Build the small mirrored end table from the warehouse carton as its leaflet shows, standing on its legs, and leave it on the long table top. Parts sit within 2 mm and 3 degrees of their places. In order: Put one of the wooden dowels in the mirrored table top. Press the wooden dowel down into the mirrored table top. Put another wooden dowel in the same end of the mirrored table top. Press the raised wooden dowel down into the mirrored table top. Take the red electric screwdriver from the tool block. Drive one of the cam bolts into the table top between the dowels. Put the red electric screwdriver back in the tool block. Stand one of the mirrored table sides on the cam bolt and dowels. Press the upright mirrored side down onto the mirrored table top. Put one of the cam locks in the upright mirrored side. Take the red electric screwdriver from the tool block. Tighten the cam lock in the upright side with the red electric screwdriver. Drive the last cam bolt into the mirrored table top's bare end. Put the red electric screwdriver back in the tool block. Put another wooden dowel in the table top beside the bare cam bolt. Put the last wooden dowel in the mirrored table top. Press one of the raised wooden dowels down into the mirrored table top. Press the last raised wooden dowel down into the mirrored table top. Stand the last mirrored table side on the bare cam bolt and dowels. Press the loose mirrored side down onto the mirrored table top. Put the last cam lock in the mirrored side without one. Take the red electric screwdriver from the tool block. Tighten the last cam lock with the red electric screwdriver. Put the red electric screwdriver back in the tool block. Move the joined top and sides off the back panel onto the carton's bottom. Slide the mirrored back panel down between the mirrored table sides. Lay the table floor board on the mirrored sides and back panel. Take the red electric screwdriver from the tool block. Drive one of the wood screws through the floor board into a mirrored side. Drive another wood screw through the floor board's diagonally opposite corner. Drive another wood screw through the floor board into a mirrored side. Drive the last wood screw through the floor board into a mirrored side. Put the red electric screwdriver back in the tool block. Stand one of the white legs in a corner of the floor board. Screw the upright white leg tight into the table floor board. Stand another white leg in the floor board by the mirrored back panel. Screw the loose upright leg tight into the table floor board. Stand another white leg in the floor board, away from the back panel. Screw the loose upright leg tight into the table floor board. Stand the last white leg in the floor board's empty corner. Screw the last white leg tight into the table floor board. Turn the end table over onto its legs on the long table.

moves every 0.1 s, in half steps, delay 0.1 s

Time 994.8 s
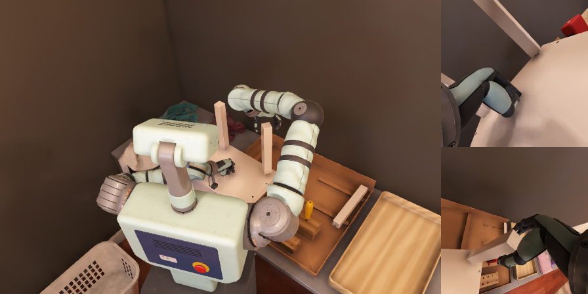C543 R522718504501600500597500523060t513503604i518575606m504576605e545657444 L484780507532591527429542443000t518463568i514457605m505463562e382745466

Li499495500
Li499495500
Li499495500
Li499495500
Li499495500
R506498501 Li499495500
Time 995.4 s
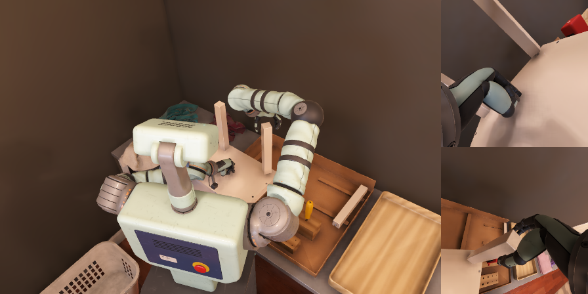C543 R522718504501600500597500523060t513503604i518575606m504576605e546657444 L484780507532591527429542443000t518463568i514457605m505463562e382745466

R512492504499500502500 Li499495500
R518488504 Li499495500
R521492506 Li499495500
R520498505 Li499495500
